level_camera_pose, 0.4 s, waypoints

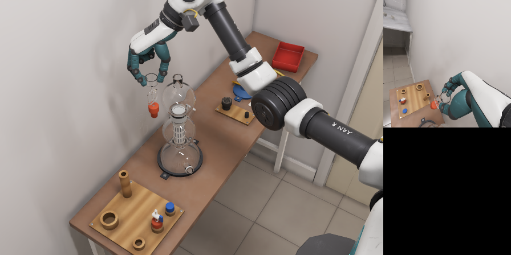R -95 669 767, 1 99 -16, -99 0 -12, 21, tips 15 26 124, 24 62 126, 6 62 126, -11 42 56, -22 42 51. Base. Camera 1872, 0 74 68, 100 0 0
R476667442501599484401500488021t500500500i500500500m500500500r500500500l500500500 B500500500

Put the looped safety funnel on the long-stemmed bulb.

R486655459501599484401499489006t502517495i499491497m500492497l501500500
